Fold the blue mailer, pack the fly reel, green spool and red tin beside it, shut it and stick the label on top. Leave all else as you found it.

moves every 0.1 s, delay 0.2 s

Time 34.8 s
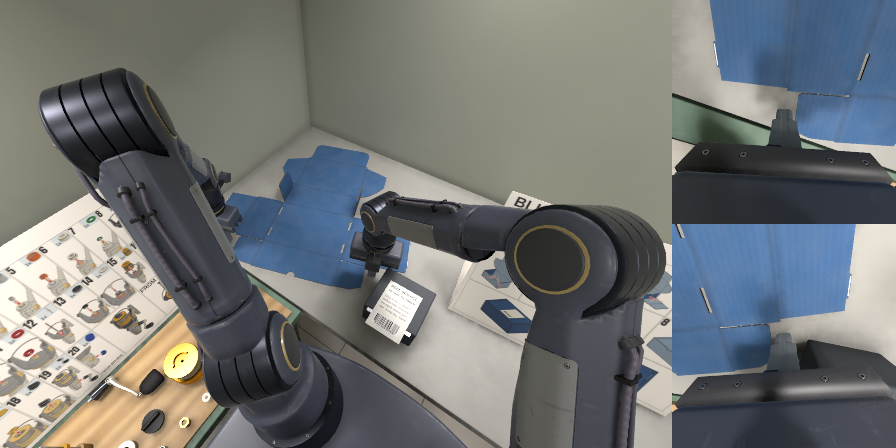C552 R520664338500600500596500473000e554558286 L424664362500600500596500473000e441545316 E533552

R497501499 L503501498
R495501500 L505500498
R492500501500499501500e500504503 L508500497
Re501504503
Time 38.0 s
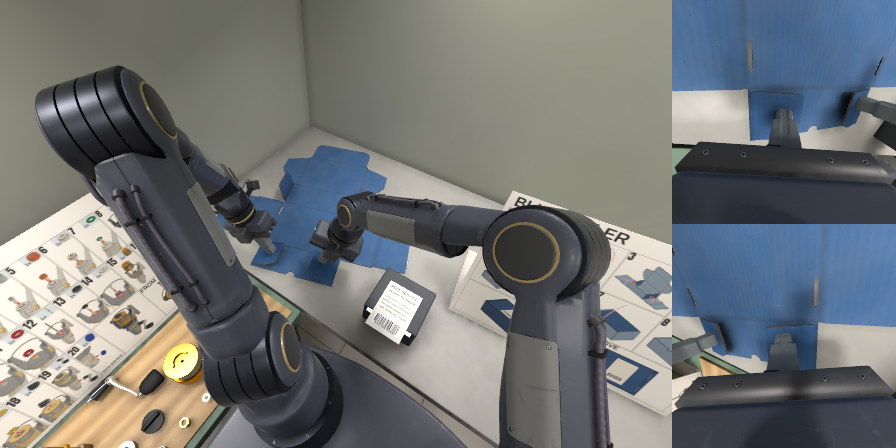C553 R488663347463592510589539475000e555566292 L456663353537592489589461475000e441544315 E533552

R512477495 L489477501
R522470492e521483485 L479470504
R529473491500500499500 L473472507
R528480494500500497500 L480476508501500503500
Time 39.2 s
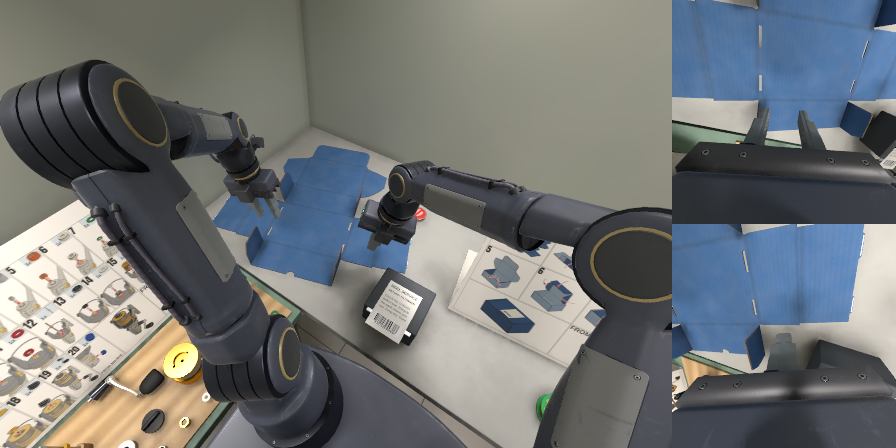C552 R522647347480598505594521474000e568556282 L459641368518598495594481473045e445539307 E533552

R552514511497500490500 L541520521503500509537
R539521508498500492500 L524534512
R527527505499500494500 L512544505501500502500e513518530
R515527502 L503541501e507517525
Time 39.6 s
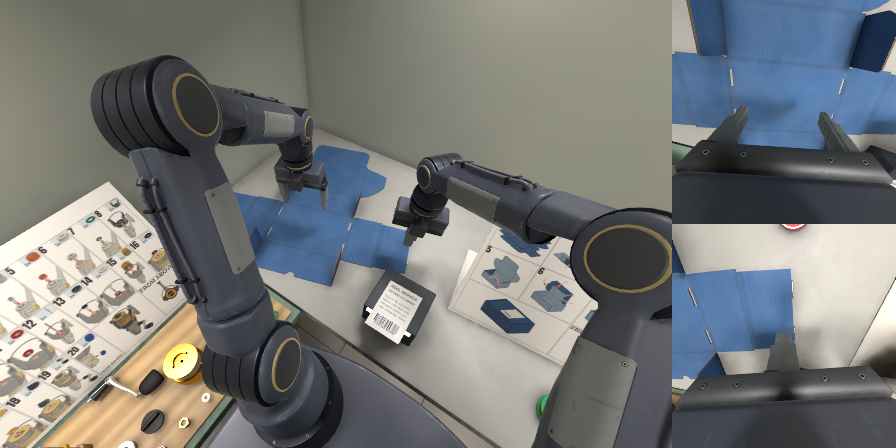C553 R544652353495600501596505473000e571560285 L479646380502600499596498473102e454543319 E533552

R506521500 L501528499e504512516
R501511498 L500513498
hold
hold
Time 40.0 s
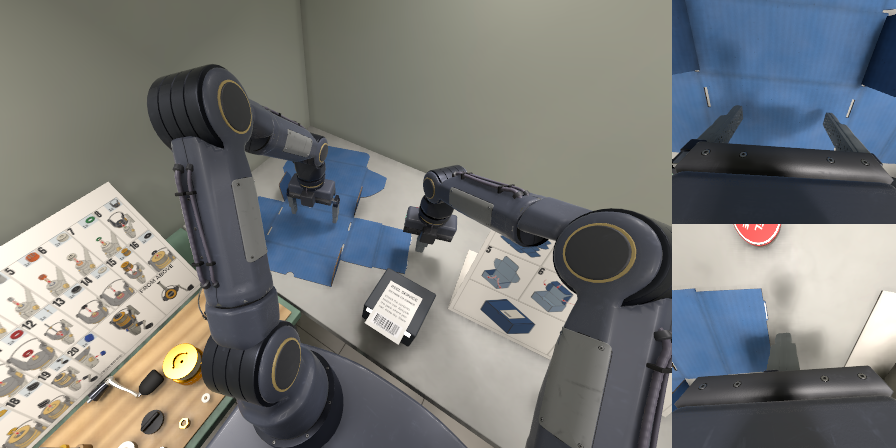C553 R552662354500600500596500473000e572565288 L482661382500600499596500473110e458549329 E533552

L500499499
hold
hold
R499499499 L500500499
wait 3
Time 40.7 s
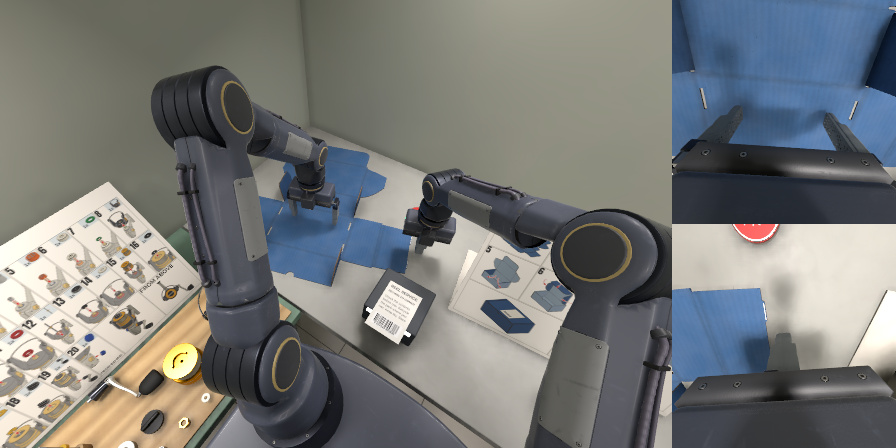C553 R552663354500600500596500473000e571566289 L482663382500600500596499473110e458550330 E533552

R497507499 L500507499
R495513499500501500500 L500514499501500501500
R495511499 L500514499
R496503500 L501509499
R494500501 L501510499
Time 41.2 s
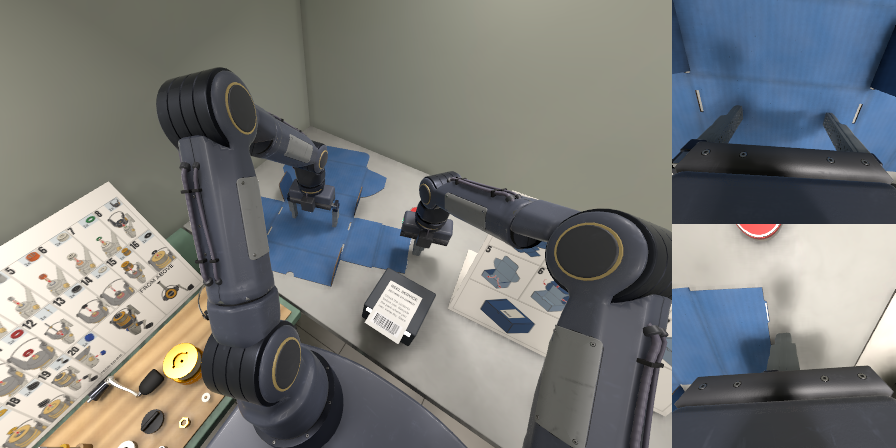C553 R550666354500600500596500473000e571567290 L482666382500600500596500473110e459551332 E533552

R493500502
R494499501
R496498501
R496491500
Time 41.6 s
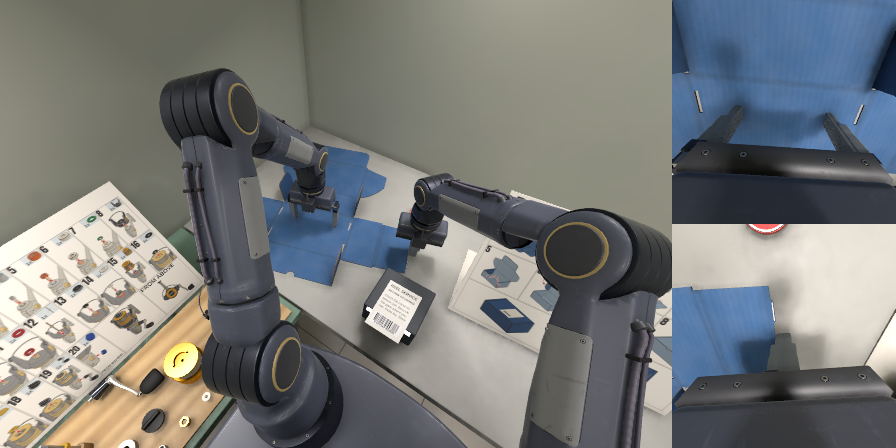C552 R548667356500600500596500472000e569568292 L482666382500600501596500473110e459551333 E533552

R495483501
R492475502
R487471503 L501510499
R482471504e495492495
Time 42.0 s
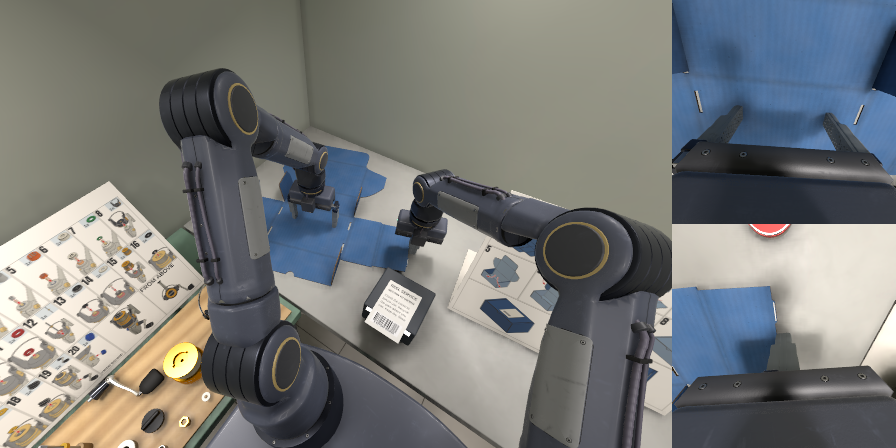C552 R548664356501600499596499472000e568567291 L482666382500600500596500473110e459551333 E533552

R479475505501500501500
R477480506
R479486505
R493498501
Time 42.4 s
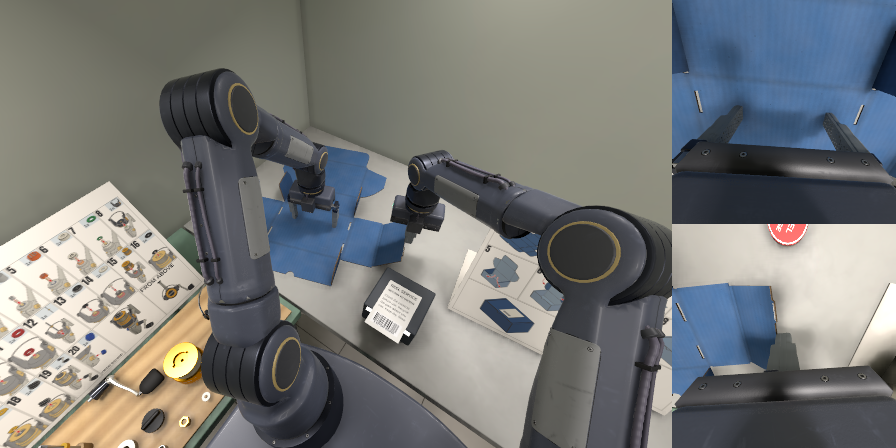C552 R543653357501600500596499472000e566564289 L482666382500600500596500473110e459551333 E533552

R508509497
R518518494
R519519493
R515509491500499501500
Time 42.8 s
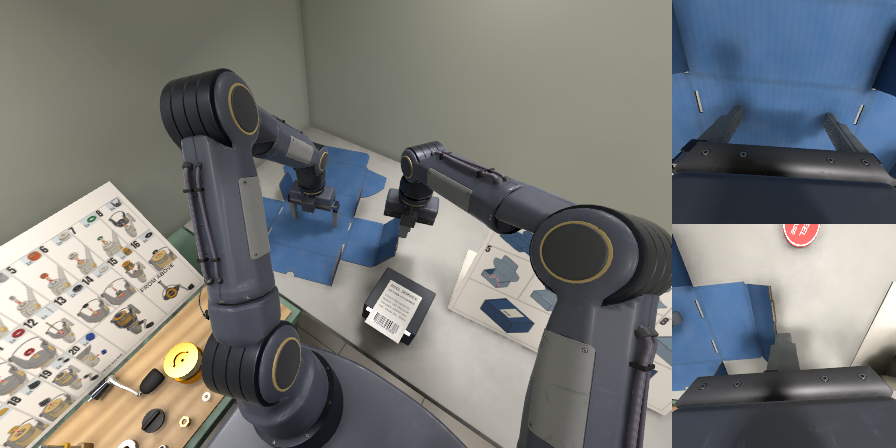C552 R540651358501600500596499472000e565563289 L482666382500600500596500473110e459551333 E533552

R508493488500498500500
R500481483500492500500
R492476479500485500500
R480477477500478500500
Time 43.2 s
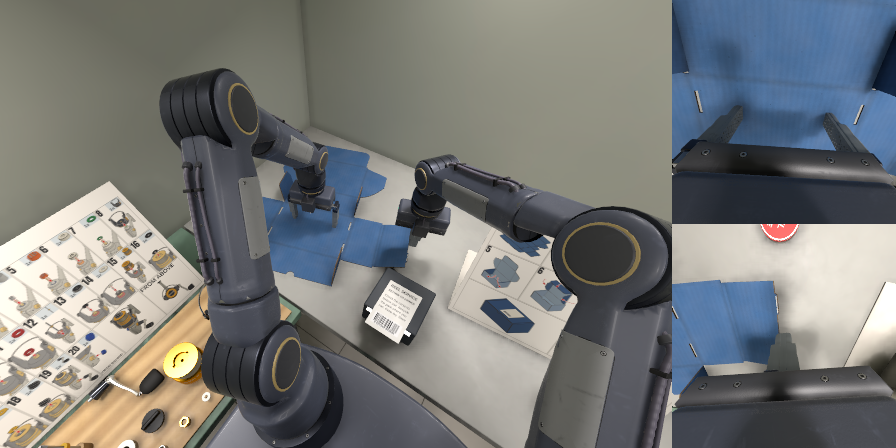C552 R546655355500600500596500473000e569562287 L482666382500600500596500473110e459551333 E533552

R468480478500471500500
R463483479499468500500
R461484479500467500500
R461488479500468500500
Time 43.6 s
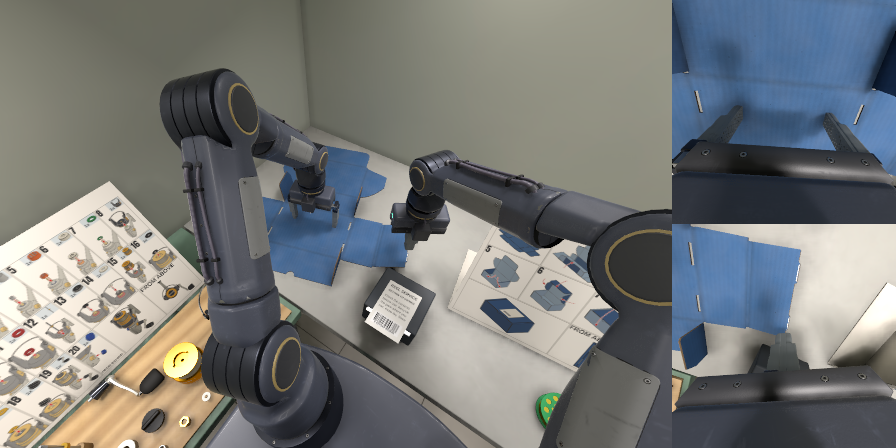C552 R539645345500600501600500504000e570554280 L482666382500600500596500473110e459551333 E533552

R460492480501468500500
R459499481501467500500e492501503
R458505483502467500500
R457509483502468501500
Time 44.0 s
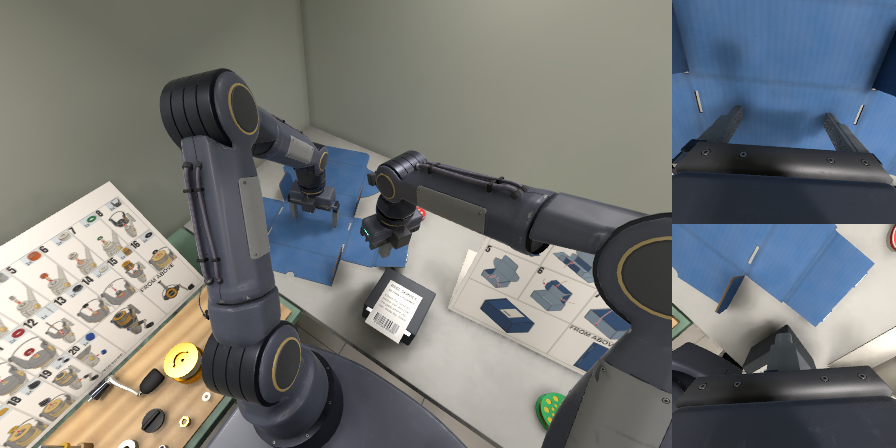C552 R522640337500600501587500550000e566551278 L482666382500600500596500473110e459551333 E533552

R458510483502469501500
R462514485502471501500
R466520487502474501500
R477530491501482501500
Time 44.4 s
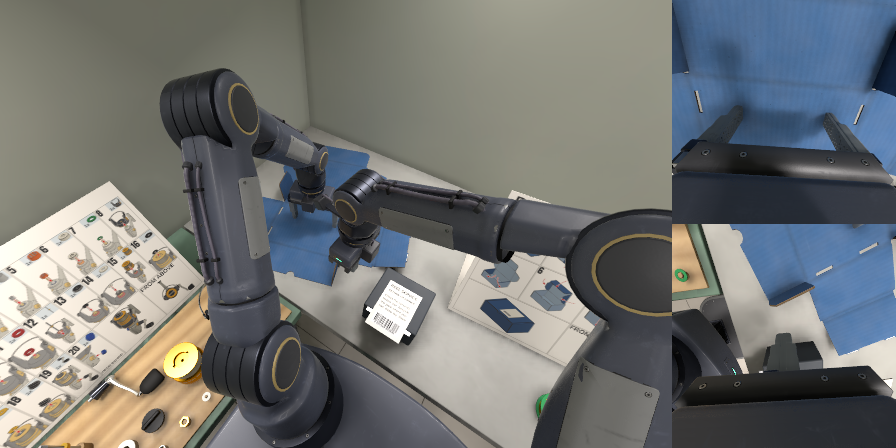C552 R504643329498600503554498584000e561553281 L482666382500600500596500473110e459551333 E533552

R487537495501490501500
R495534499
R499525500500499500500
R501512500
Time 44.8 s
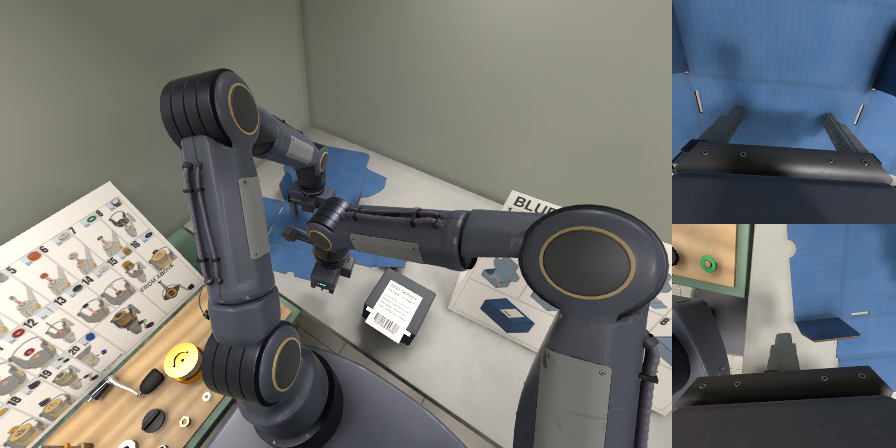C552 R494654325496600505528497596000e555559287 L482666382500600500596500473110e459551333 E533552

hold
R501500500
hold
hold
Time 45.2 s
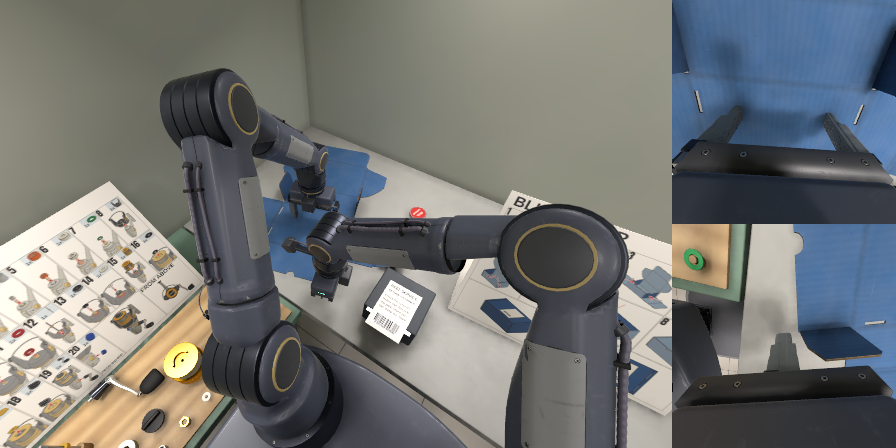C552 R493661325496600505527497596000e553561289 L482666382500600500596500473110e459551333 E533552

hold
hold
R501500501
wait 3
R501500505
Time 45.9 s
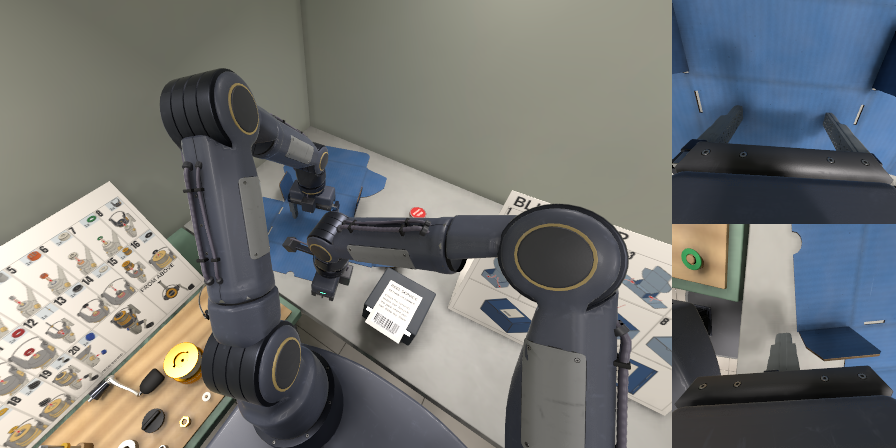C552 R494661326496600505527497596000e553562289 L482666382500600500596500473110e459551333 E533552

R502499509 L500510499
R503499509
R502498505
R501493504499500501500
R502487505
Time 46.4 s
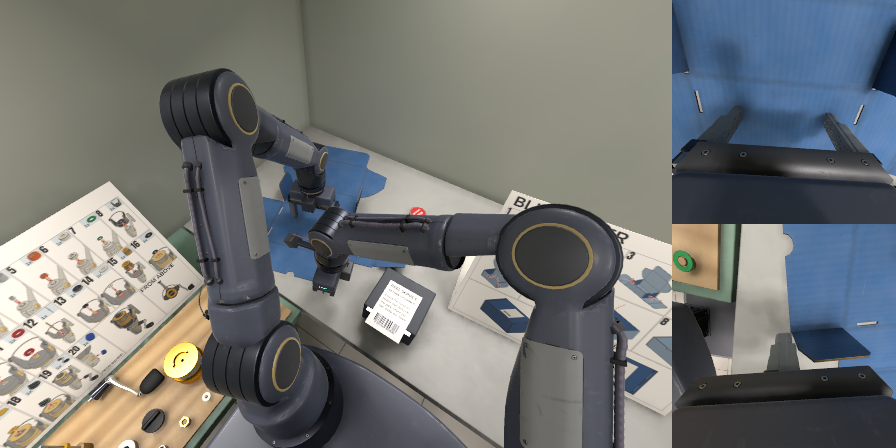C552 R494661328496600505527497596000e554563290 L482666382500600500596500473110e459551333 E533552

R503481509498500501500
R504478513497500501500
R506478518496500501500
R507479523497500501500
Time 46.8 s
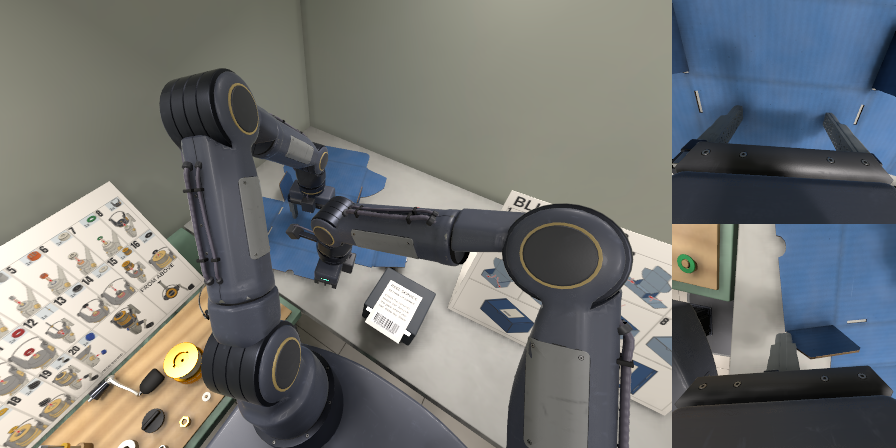C552 R495656331495600502527499596000e555562290 L482666382500600501596500473110e459551333 E533552

R508482527497500501500
R509487529497500501500
R510493529497500501500
R509498529497501501500
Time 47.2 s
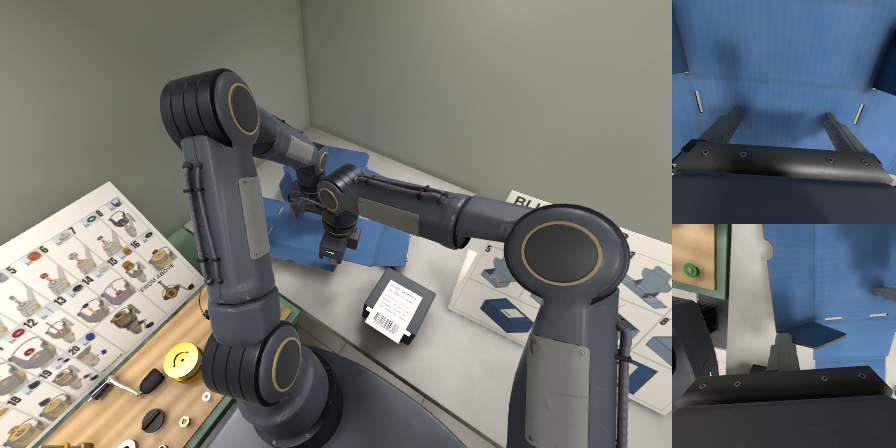C552 R497648339493600496527505596000e557565292 L482666383500600501596500473110e459551333 E533552

R509502527497501501500
R508505524498500500500
R507507521
R505506518500500500500
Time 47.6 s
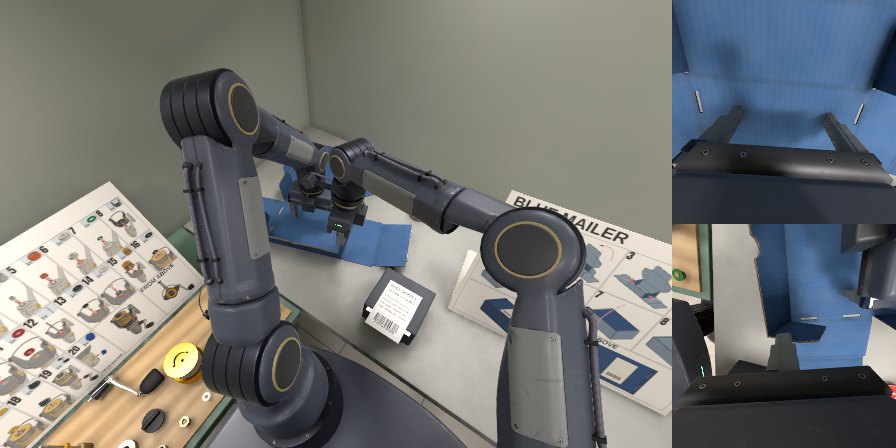C552 R500645349492599491528511596000e554572296 L482666382500600501596500473110e459551333 E533552

R504505514
R504503511 L500509499500501500490
R503502507 L500501499
L500490499
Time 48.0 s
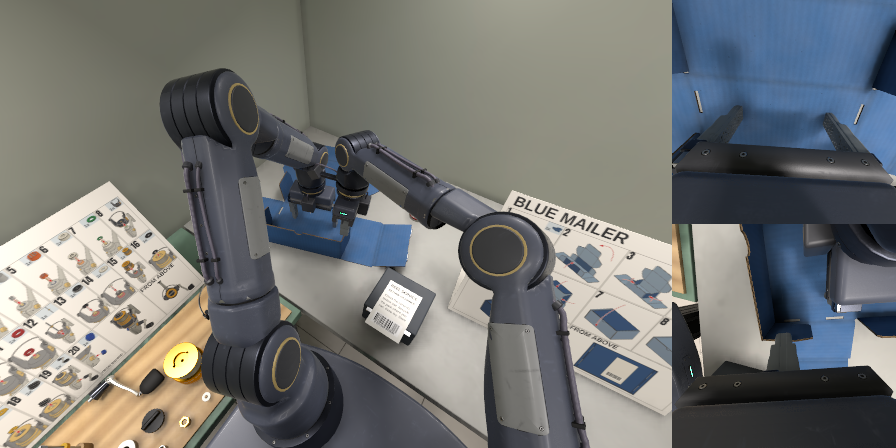C552 R502647357491599490527513595000e551579300 L482666382500600501596500473110e459551333 E533552

L500470499
L500452499500500500460
L497447503499500500460
R500501498 L493453510498500501460
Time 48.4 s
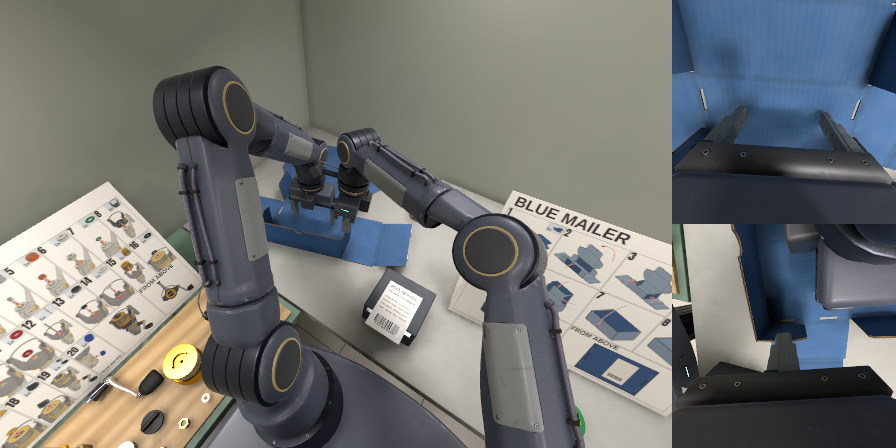C553 R503648359491599489527513595000e550580299 L482663382500600500596500473100e458549329 E533552

L484468523496500501500
L477483535494500502500
L470495544493500502500
L468501546493500502500
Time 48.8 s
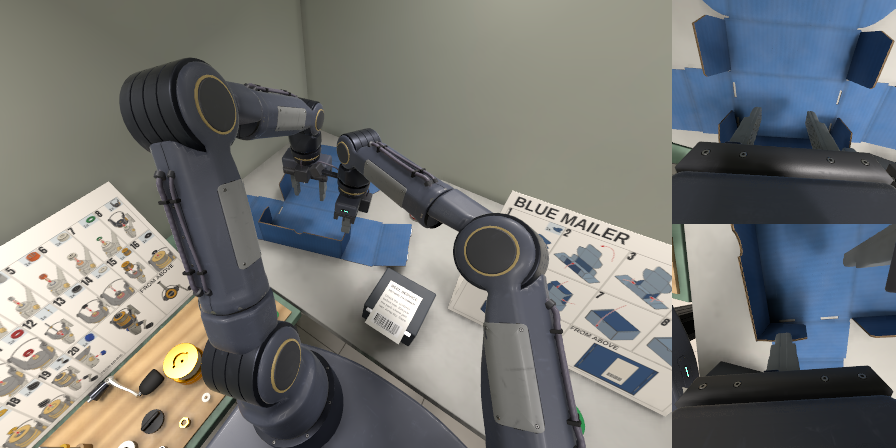C552 R503648359491599490527512595000e550580300 L479642387499600498596500473059e456545324 E533552

L469506544492500503500
L475510538491500503500
L485511525492500503500
L492510513495500502500
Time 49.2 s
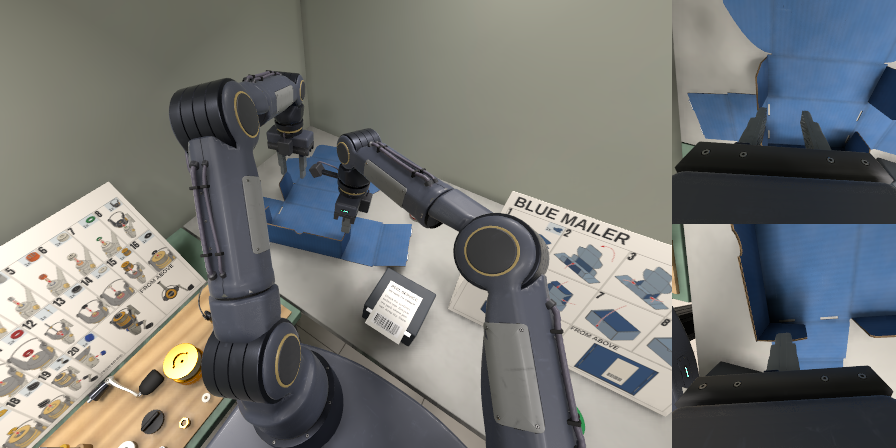C553 R503648359491599490527512595000e550579299 L466642406496599486596500472046e458559340 E533552

L497505505498500502500
L499501501
L501499499500500500500
hold
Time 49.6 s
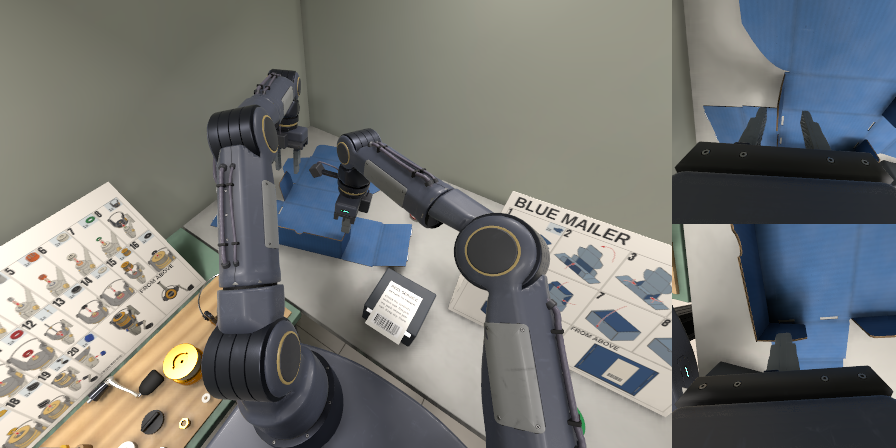C553 R503648359491599490527512595000e551579299 L461646413493597477596500472046e460573349 E533552

hold
L500515503494499502500
L501529505488499504470
L502535505489499503500
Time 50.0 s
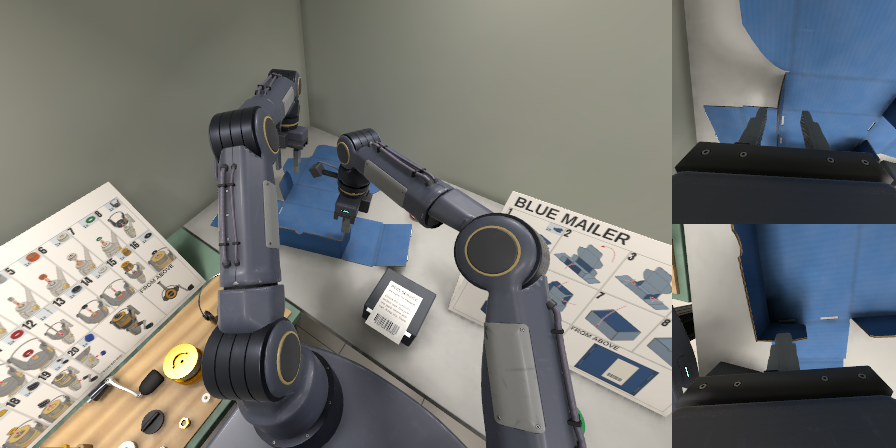C553 R503648359491599490527512595000e551579299 L461646413493597477596500472046e460573350 E533552

L501524502495500502500
L500512499
L500503499500500500500
L500500499
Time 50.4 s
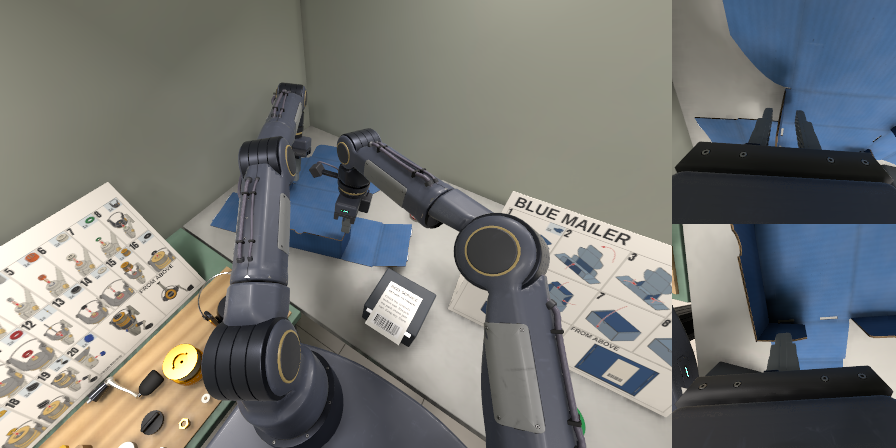C553 R503648359491599490527512595000e550579299 L461658415490593464596500473023e465594358 E533552

L500500498500500500484
L501499498
hold
hold
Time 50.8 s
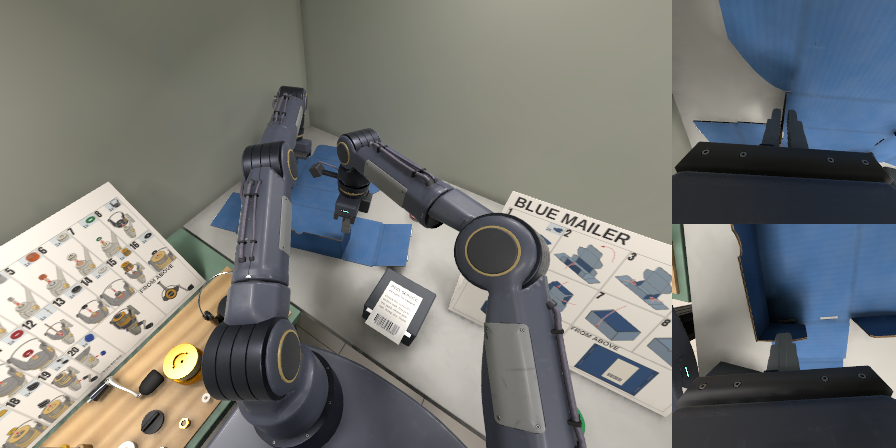C553 R503648359491599490527512595000e551579299 L461659416490593464596500473003e465596359 E533552

L500499498501500500500
L499496498505500499500
L499493496510500497500
L499490494516500496500
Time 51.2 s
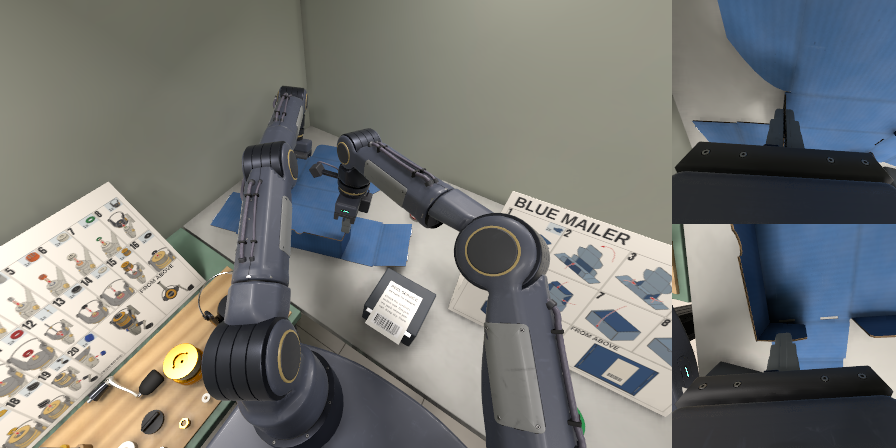C553 R503648359491599490527512595000e550579299 L461659416490593464596500473002e465596358 E533552

L499489492518500495500
L498489491519500494500
L499490491519500494500
L499490490520501494500
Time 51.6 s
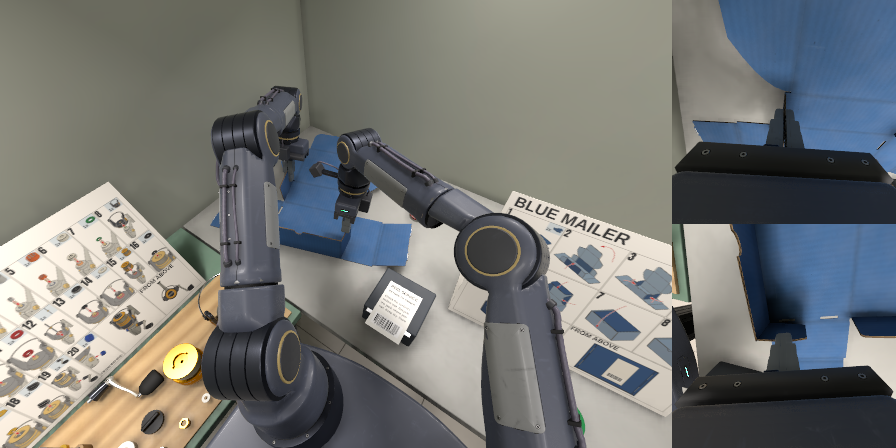C553 R503647359491599490527512595000e550579299 L461656414495598483597501474002e459573349 E533552

L499491490520501494500
L497492489520500494500
L497492489519500494500
L498493489519500494500
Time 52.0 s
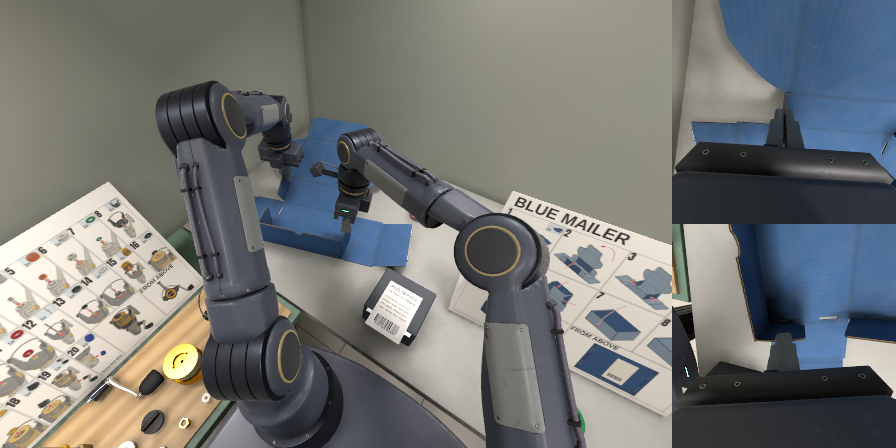C553 R503647359491599490527512595000e550579299 L460653411502600507596500474002e452556335 E533552

L498494489520500494500
L498495488520501494500
L497496488520501494500
L497497489518500495500
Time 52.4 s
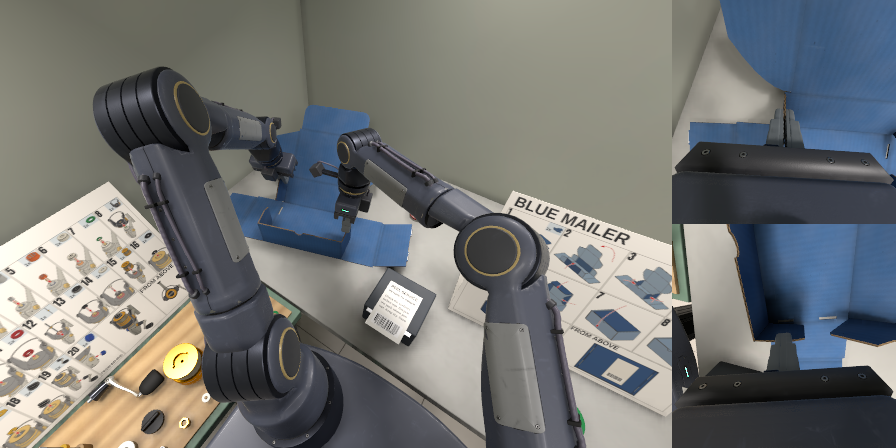C553 R504647359491599490527512595000e551579299 L459650407509593535597500474002e446547323 E533552

L497499490516500496500
L498500491515500496500
L497501491515500496500e465513490
L496501490516500496500e467516493
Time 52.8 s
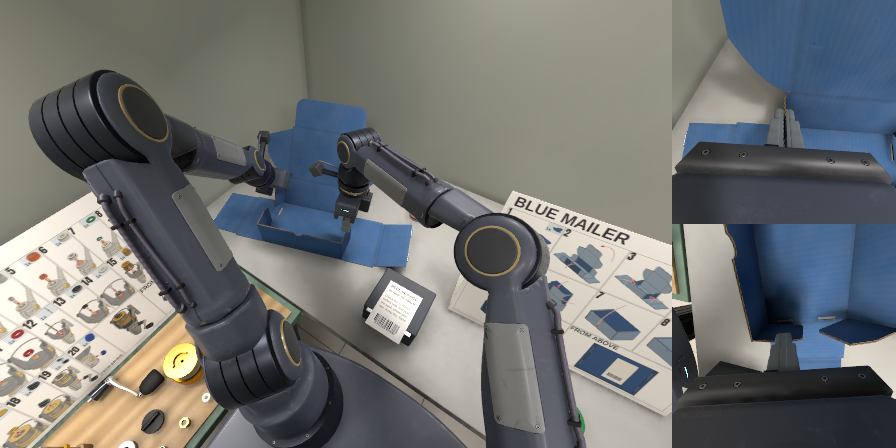C553 R504647360491599490528512595000e550579299 L458649402516578561596500474002e437545314 E533552

L496502490517500495500
L496503490518500495500
L497504490518500494500
L497505491517499495500
